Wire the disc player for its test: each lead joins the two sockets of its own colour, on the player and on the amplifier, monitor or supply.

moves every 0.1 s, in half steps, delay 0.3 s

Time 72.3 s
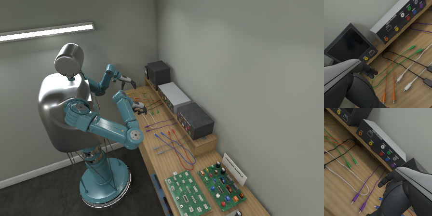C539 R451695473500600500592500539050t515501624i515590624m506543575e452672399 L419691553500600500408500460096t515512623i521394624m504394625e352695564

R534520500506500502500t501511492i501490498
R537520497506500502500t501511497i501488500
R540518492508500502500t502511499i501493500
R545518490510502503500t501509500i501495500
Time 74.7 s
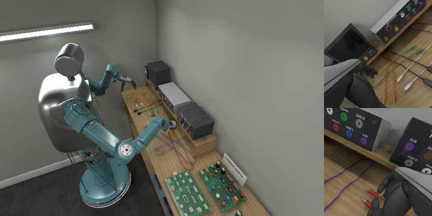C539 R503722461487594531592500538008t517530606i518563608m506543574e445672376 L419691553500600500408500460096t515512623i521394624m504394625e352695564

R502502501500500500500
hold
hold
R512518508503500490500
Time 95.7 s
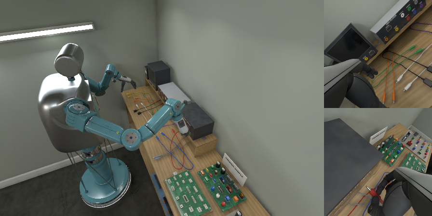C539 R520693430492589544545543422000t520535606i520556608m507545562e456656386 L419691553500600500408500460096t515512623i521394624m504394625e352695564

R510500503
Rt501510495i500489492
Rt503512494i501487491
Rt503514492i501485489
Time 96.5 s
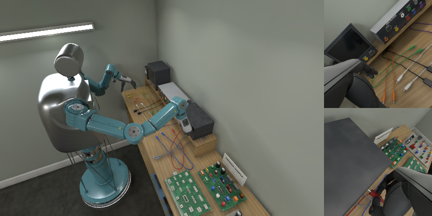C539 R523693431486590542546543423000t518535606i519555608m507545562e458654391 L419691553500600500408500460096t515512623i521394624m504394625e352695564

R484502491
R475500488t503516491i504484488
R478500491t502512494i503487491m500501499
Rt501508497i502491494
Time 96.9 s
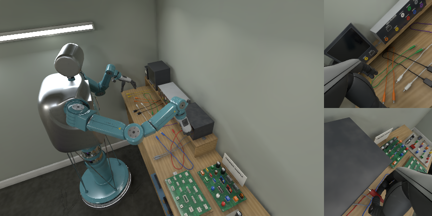C539 R523693431487590542547543423000t519536606i519555608m507545562e458654390 L419691553500600500408500460096t515512623i521394624m504394625e352695564

Rt500507497i502492495
hold
Rm500500501
hold
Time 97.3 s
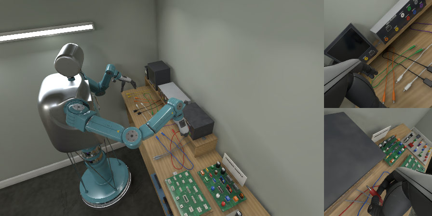C539 R519693429487590542547543423000t521535606i519555607m507546562e456656386 L419691553500600500408500460096t515512623i521394624m504394625e352695564

R506500502498502506500
R515500507494504513500
R518500510494504513500
R514500509
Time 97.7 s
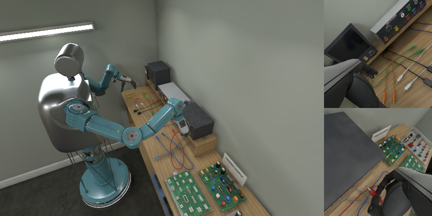C539 R519693429487590542546543423001t520535606i520556608m507546562e456656386 L419691553500600500408500460096t515512623i521394624m504394625e352695564

R511500504499500502500
R511498504
R509500505
Rt500509496i501490493m500499500
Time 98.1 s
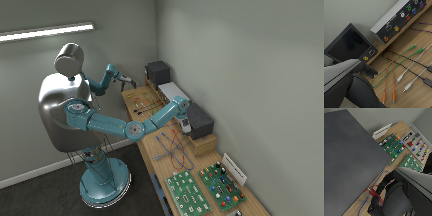C539 R522694431481590540541544420001t520535606i520556608m507546562e459653394 L419691554500600500408500460096t515512623i521394624m504394625e352695564

R505498504t501511495i501488492
Rt502513493i502486490
Rt502515492i501484489
Rt503517490i503483487
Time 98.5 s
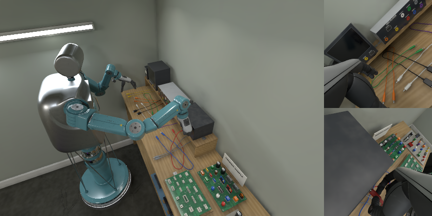C539 R523694431481590540541544420000t519535606i520556608m507546562e459652396 L419691553500600500408500460096t515512623i521394624m504394625e352695564

Rt503519489i504482486
R507500504
hold
R509500505
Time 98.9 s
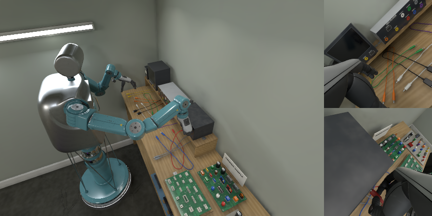C539 R523693431481590540541544420000t519536606i519555607m507545562e459652396 L419691553500600500408500460096t515512623i521394624m504394625e352695564

hold
hold
R506500506
hold
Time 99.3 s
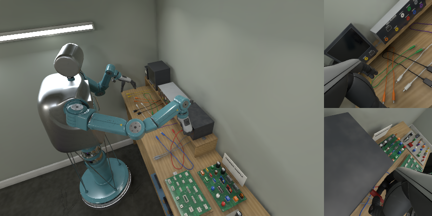C539 R523693431481590540541544420000t518536605i519556607m507545562e459652396 L419690553500600500408500460096t515512623i521394624m504394625e352695564

hold
R510500509
R515500513
R518500516
R520500517t503518489i504482487
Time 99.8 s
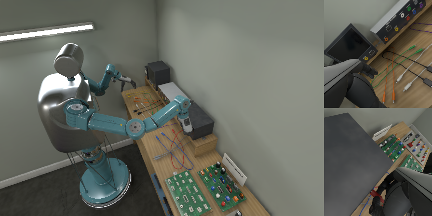C539 R523693431481590540541544420000t518536605i519556608m507545562e459652396 L419690553500600500408500460096t515512623i521394624m504394625e352695564

R518500514
R517498514
R511498512
hold
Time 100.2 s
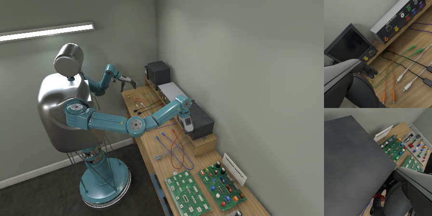C539 R525693432481590540541544420000t515536606i519556608m507545562e460650399 L419690553500600500408500460096t515512623i521394624m504394625e352695564

R510500509
hold
hold
hold
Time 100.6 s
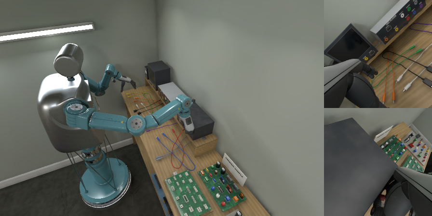C539 R526693433482590541540544420000t515535606i519556608m507545562e460650401 L419690553500600500408500460096t515512623i521394624m504394625e352695564

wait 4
R510500509
R511500512
hold
R510498514
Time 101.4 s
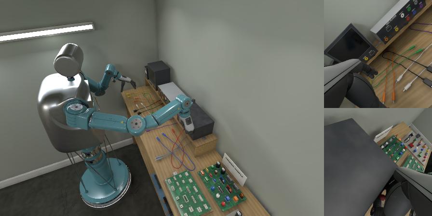C539 R526693433482590541540544420000t515535606i519556608m507545562e460650400 L419690553500600500408500460096t515512623i521394624m504394625e352695564

R512498514
hold
hold
R510498514
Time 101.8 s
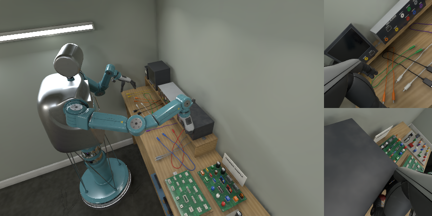C539 R526693433482590541540544420000t515535606i518556608m507545562e460650401 L419690553500600500408500460096t515512623i521394624m504394625e352695564

hold
hold
R506500508499496502500t503514492i503486491
R501502503499500502500t501504498i501495498
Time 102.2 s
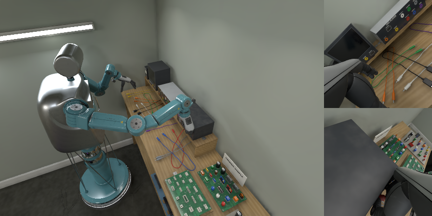C539 R527693433483590541539545420000t515535606i518556609m507545562e460650401 L419690553500600500408500460096t515512623i521394624m504394625e352695564

Rt500499500i500501500
R501502503t500498500
R501500503499496502500t500498500i499502500
R499502502t500497500i499502500
R492502498t501494500i499508499m500500502
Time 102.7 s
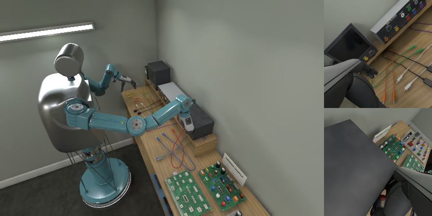C539 R527693433484589542538545419001t515535606i518556609m507545562e460651400 L419691553500600500408500460096t515512623i521394624m504394625e352695564

R484502493i499510498m500499506
R478502489t502497500i499506499m500500507
R479502487i500502500m500500506e493506468
R487502494m500500506e496500480
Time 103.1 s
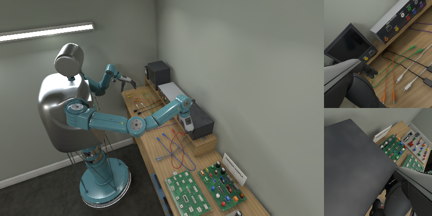C539 R526693433484589542539545419006t515531606i518560609m507545563e460651399 L419691553500600500408500460096t515512623i521394624m504394625e352695564

Rt501500500
Rm500499503
Rt501503500i500497500m499500502
Rt501505500i501495500
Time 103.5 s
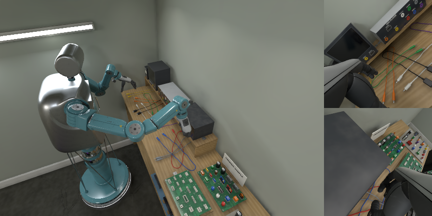C539 R522694431483589541539545419012t517528606i517566608m507544571e459652393 L419691553500600500408500460096t515512623i521394624m504394625e353696564

Ri500495500m500500501
Rt500503500i501495500
Ri501495500
Rt500501500i501495500
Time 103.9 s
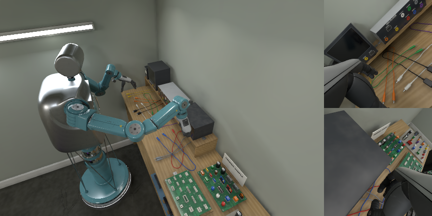C539 R522694431483589541539545420009t518530606i518564608m506544574e459652393 L419691553500600500408500460096t515512623i521394624m504394625e352696564

Rt500502500i500495500
Rt500503500i500495500
Rt500504500i500495500
hold
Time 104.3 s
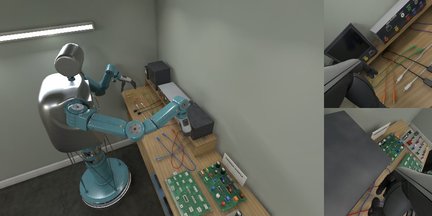C539 R522694431483589541539545420002t518533606i519558608m506543574e459652393 L419691553500600500408500460096t515512623i521394624m504394625e352696564

Rt500503500
Rt500503500i500498499
Rt500504500
Rt500504500
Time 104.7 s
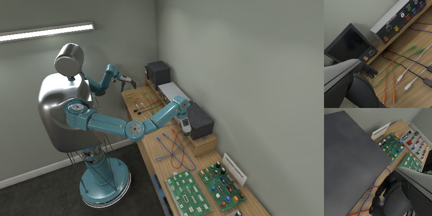C539 R522694431483589541539545420000t518537607i519552608m507543574e459652394 L419691553500600500408500460096t515512623i521394624m504394625e352696564

Rt500501499i500498499
Rt500502498i501497498m500500497
hold
Rm500500497
R490502499501500498500t500501499i500499499
R472506497499500496500t500496500i499505500m500500501
